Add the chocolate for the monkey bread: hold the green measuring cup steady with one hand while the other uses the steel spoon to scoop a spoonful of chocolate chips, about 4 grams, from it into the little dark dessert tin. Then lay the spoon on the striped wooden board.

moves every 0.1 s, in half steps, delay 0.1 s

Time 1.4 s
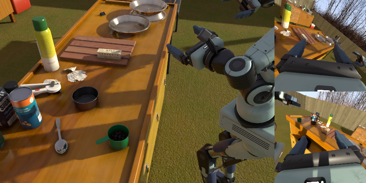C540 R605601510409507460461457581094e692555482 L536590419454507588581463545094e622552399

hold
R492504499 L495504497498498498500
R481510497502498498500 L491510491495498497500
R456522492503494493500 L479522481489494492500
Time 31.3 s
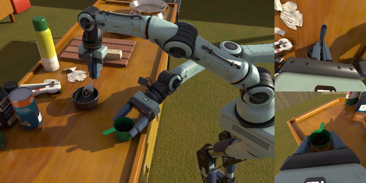C540 R489649378431533436432500573068e593628455 L460640436495600507594507466010e535589412

L497480492552494496500
L499478490552494496500
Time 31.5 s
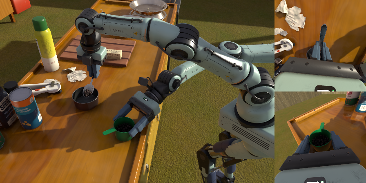C540 R489649378431533436432500573068e593628455 L460638436496598520595510469010e535588407

L498478486552494496500
L498480484552494496500
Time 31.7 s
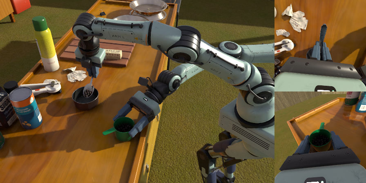C540 R489649378431533436432500573068e593628455 L460636435496593537595514473010e536588403

L497480480550494497500
L497482480546496497500
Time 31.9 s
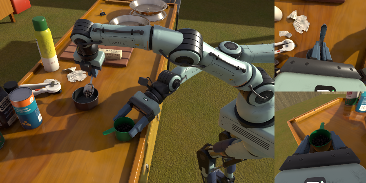C540 R489649378431533436432500573068e593628455 L460635433497587549596517477010e536588398

L497486482540498496500
L498490486530498498500
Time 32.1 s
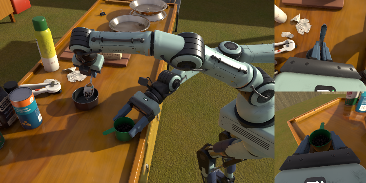C540 R489649378431533436432500573068e593628455 L460634432497583556596518479010e536589394

L499494490520498499500
L499496494
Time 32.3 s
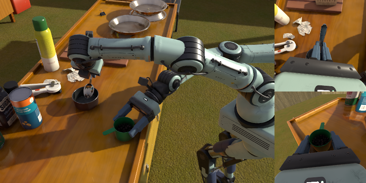C540 R489649377431533436432500573068e593628455 L459633431497579562596519481010e536590392

L499498496506500499500
hold
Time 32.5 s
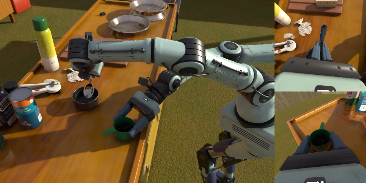C540 R489649377431533436432500573068e593628455 L459633431497577563596519481010e536591391

hold
hold
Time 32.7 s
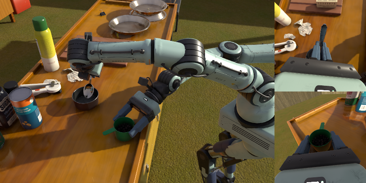C540 R489649377431533436432500573068e593628455 L459633430497577564596519481010e536591391

hold
L502490502
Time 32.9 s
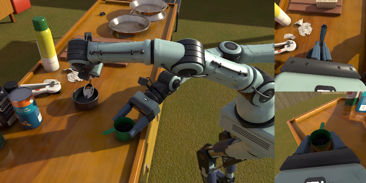C540 R489649378431533436432500573068e593628455 L459633431497577564596519481010e536591391

R500500500500500500521 L503478506498502500500
L507462517497508505500
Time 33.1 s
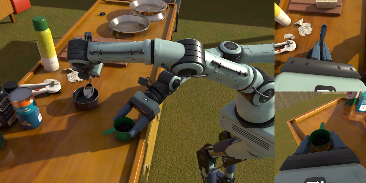C540 R489649377431533436432500573086e593628455 L460631431497577564596519481010e536591392

R500500502500500500520 L511452533493514509500
R502498502 L520454554490522514500
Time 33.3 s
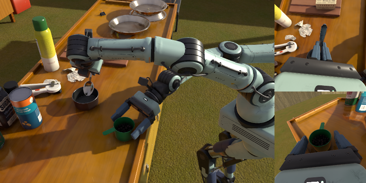C540 R489649378431533436432500573090e593628455 L460627433498578562595521477010e536590393

R505496505 L527460571486530518500
R514490514 L531470584485536520500
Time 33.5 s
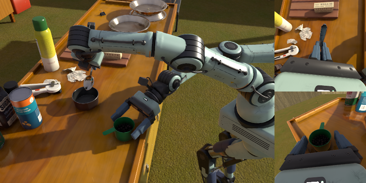C540 R489649378431533436432500573090e593628456 L462624439499580560592524468010e537588396

R526484526 L533478588483540523500
R541478543 L531484586483540523500
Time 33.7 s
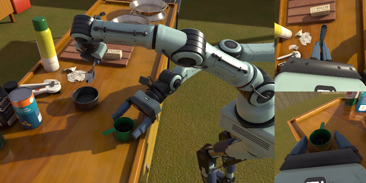C540 R491647380431532436432500573090e593625459 L465623446500583556586528458010e537586400

R555480557 L530488582483538523500
R562488562e536354551 L526492569487534520500
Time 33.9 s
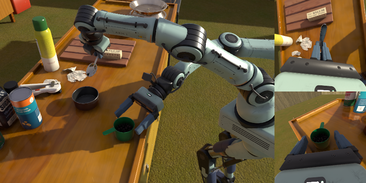C540 R494645383430532436432499573090e594618466 L467622451501585553581530450010e538584403

R556496565e544352522 L523496557488528516500
R548498564e544374508 L517498546490524514500
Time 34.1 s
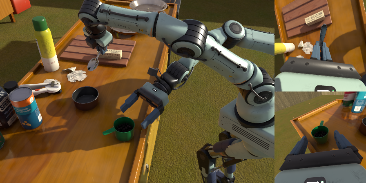C540 R499645387431532435431500573090e597606468 L469622456501587550575532442010e539583406

R540498567500502498500e538408513 L514498540492520511500
R547498574 L515500546490522514500
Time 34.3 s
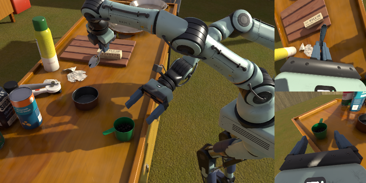C540 R503644393431532436432500573090e600597469 L470621460501588547569533436010e539582408

R561498588 L519504558488528516500
R576496602 L524506567485536520500
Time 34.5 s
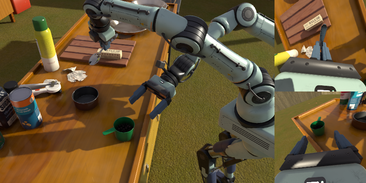C540 R506644398431532436432500573090e603592472 L471622463501589545565534432010e540582410

R583496613 L523510571483540523500
R586496619 L523514575481542525500
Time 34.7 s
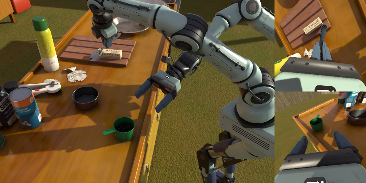C540 R514644409430532436432500574090e608586477 L473622470499592540553534422010e540582413

R586496619 L521516574481540525500
R588494619 L521518572483540525500e500506540
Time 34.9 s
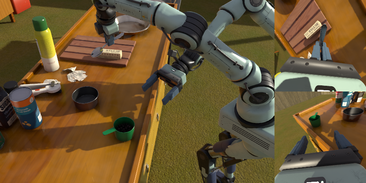C540 R519643416430532436432500574090e613582484 L474623474498593536544534417010e540582417

R588494617 L518520570483540525500e498510541
R588494617 L516524568483542525500
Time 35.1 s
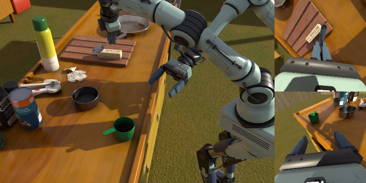C540 R526643425430532436432500574090e619578490 L476625480495594533533532411010e540583420

R588496617 L512528567481542525500
R588496617 L510530565481542525500
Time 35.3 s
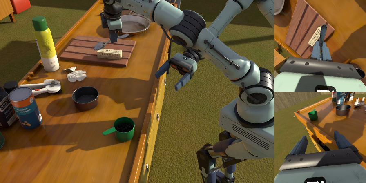C540 R532642434430532436432500574090e626576496 L477627485493596529520530407010e540584423

R588496617 L508532566481540525500
R588494617 L505536564483540525500
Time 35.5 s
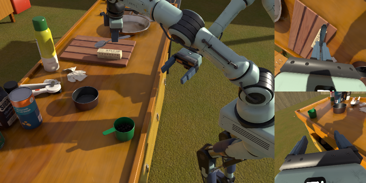C540 R539642444430532436432500574090e633573501 L478629490489596525508526404010e540585427

R588494617 L503538564483540523500
R586494615 L501540563483542523500
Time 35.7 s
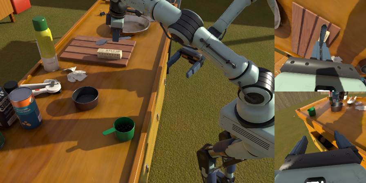C540 R548641455430532436432500574090e640571504 L478633496485597521493520402010e540587431

R580496607 L499542563481542523500
R566496591 L497544561481542525500
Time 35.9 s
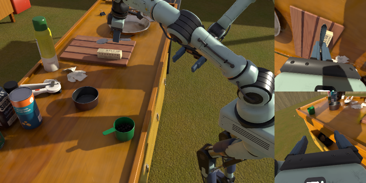C540 R554641463430532436432500574090e646570506 L478636501481597518480514403010e540589435

R551498569 L495548561481540525500
R533498546 L493548560483540525500
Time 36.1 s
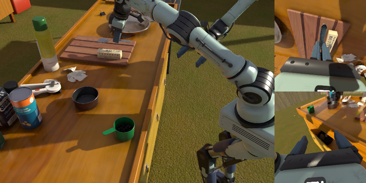C540 R558641469431532436432500573090e651569507 L478640506477596516469508405010e541591440

L490548558485538522500
L489546550487534520500
